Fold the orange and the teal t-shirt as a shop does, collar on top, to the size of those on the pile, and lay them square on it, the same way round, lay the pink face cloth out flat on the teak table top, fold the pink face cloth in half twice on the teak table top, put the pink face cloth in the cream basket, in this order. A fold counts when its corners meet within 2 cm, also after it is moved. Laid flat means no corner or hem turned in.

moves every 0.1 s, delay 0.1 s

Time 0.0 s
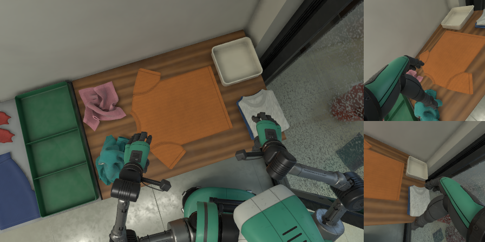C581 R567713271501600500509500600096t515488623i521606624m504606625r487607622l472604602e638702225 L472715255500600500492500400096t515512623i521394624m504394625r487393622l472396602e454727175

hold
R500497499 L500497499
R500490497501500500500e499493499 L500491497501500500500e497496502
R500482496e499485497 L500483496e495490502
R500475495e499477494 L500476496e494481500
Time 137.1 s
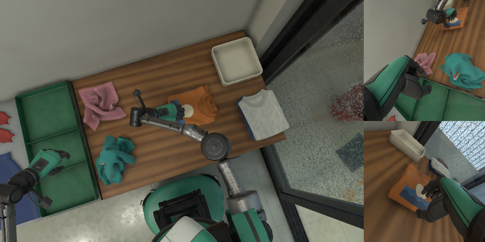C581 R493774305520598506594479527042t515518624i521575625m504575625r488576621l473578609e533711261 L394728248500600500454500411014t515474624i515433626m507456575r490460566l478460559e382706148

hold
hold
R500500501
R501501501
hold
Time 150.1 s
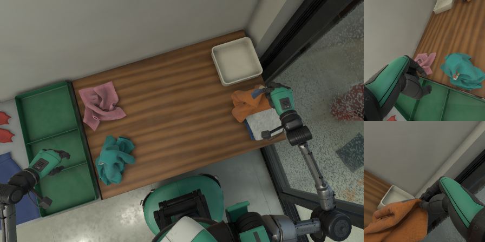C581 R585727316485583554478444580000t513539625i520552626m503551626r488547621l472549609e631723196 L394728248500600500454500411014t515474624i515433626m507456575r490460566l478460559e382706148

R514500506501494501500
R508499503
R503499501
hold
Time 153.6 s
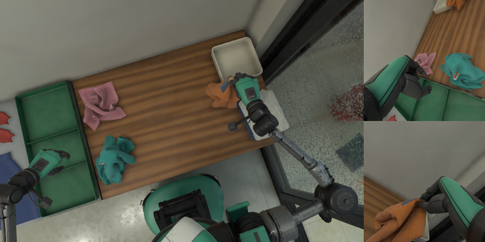C581 R549722322483584552474446580000t513539625i520552626m503551626r488547621l472549609e627706221 L394728248500600500454500411014t515474624i515433626m507456575r490460566l478460559e382706148

R455499511
R456499512499500500500e472474535
R459500512e471475531
R461499512499500500500
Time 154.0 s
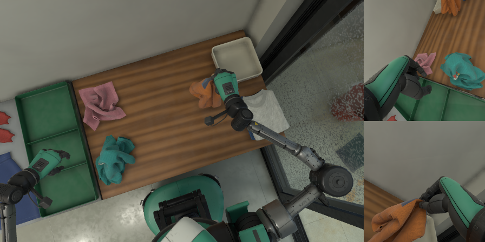C581 R531723326484585550474447581000t513539625i520552626m503551626r488547621l472549609e618696236 L394728248500600500454500411014t515474624i515433626m507456575r490460566l478460559e382706148

R463500512
R466501512499499499500
R469501511
R473501510499500500500
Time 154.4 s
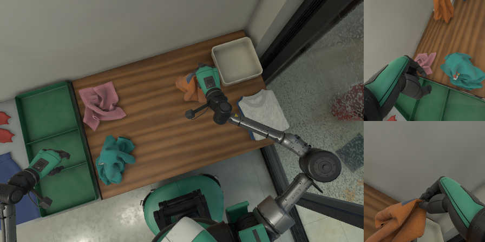C581 R516723331485586549473449582000t513539625i520552626m503551626r488547621l472549609e606689247 L394728248500600500454500411014t515474624i515433626m507456575r490460566l478460559e382705148

R477501509
R481501508
R489500505500500500500
R496499501
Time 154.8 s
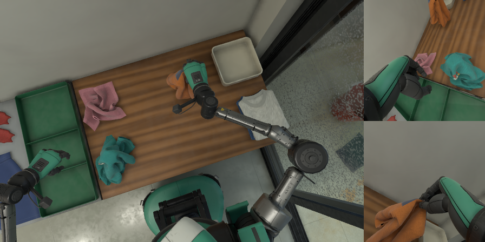C581 R506723335485587548473450582000t513539625i520552626m503551626r488547621l472549609e596687253 L394728248500600500454500411014t515474624i515433626m507456575r490460566l478460559e382705148

hold
hold
hold
hold
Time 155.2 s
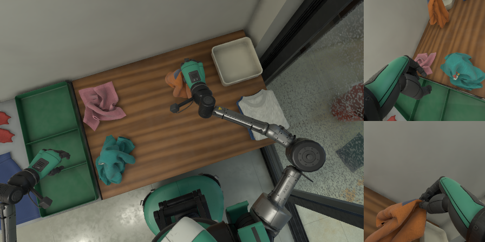C581 R505723336485587548473450582000t513539625i520552626m503551626r488547621l472549609e595687254 L394728248500600500454500411014t515474624i515433626m507456575r490460566l478460559e382705148

hold
hold
hold
hold
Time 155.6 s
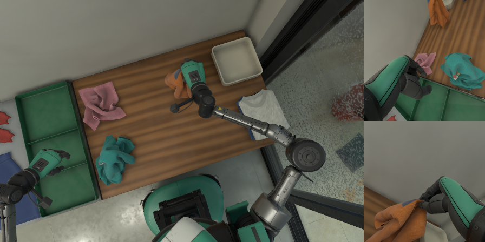C581 R505723336485587548473450582000t513539625i520552626m503551626r488547621l472549609e595687254 L394728248500600500454500411014t515474624i515433626m507456575r490460566l478460559e382705148

hold
hold
hold
hold
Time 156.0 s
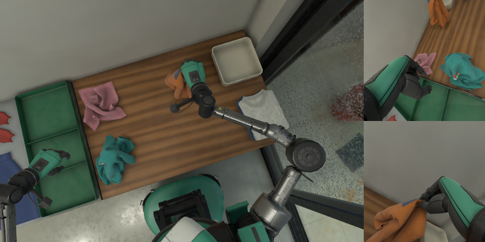C581 R505723336485587548473450582000t513539625i520552626m503551626r488547621l472549609e595687254 L394728248500600500454500411014t515474624i515433626m507456575r490460566l478460559e382705148

hold
hold
hold
hold
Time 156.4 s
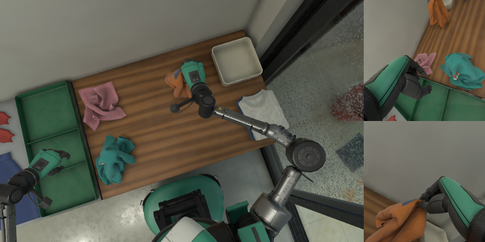C581 R505723336485587548473450582000t513539625i520552626m503551626r488547621l472549609e595687254 L394728248500600500454500411014t515474624i515433626m507456575r490460566l478460559e382705148

hold
hold
hold
hold
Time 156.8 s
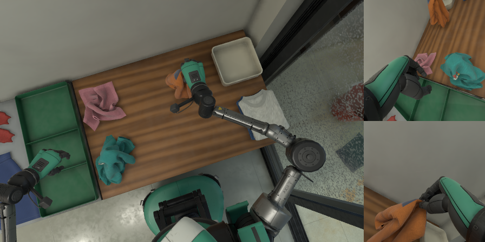C581 R505723336485587548473450582000t513539625i520552626m503551626r488547621l472549609e595687254 L394728248500600500454500411014t515474624i515433626m507456575r490460566l478460559e382705148

hold
hold
hold
hold
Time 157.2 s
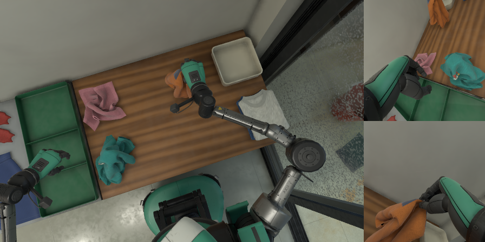C581 R505723336485587548473450582000t513539625i520552626m503551626r488547621l472549609e595687254 L394728248500600500454500411014t515474624i515433626m507456575r490460566l478460559e382705148

hold
hold
R500505499
R501511499499500500500e498500501
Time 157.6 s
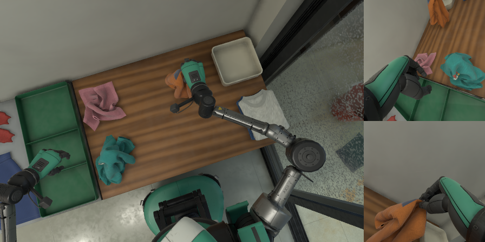C581 R505723336485586548473450582000t513539625i520552626m503551626r488547621l472549609e595687254 L394728248500600500454500411014t515474624i515433626m507456575r490460566l478460559e382705148

R501516497
R501517496499500499500
R502520494498500499500
R503520493
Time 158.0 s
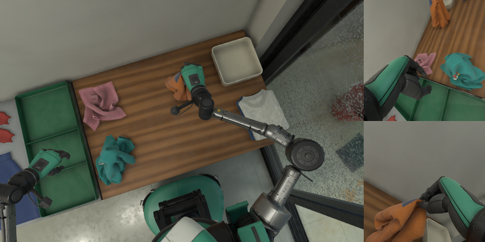C581 R506730334486587547473451583000t513539625i520552626m503551626r488547621l472549609e596688254 L394728248500600500454500411014t515474624i515433626m507456575r490460566l478460559e382706148

R504521490498500500500
R504522486498500499500
R506522482497500499500
R507522478497500499500e511506495
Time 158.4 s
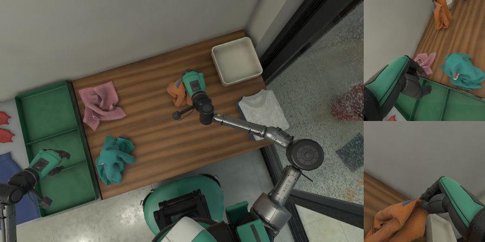C581 R507739330486589544473454584000t513539625i520552626m503551626r488547621l472549609e597691254 L394728248500600500454500411014t515474624i515433626m507456575r490460566l478460559e382706148

R509522474497500499500e513505493
R510523470497500499500e514506492
R510523469497500499500e514508492
R509524470496500499500e512508493
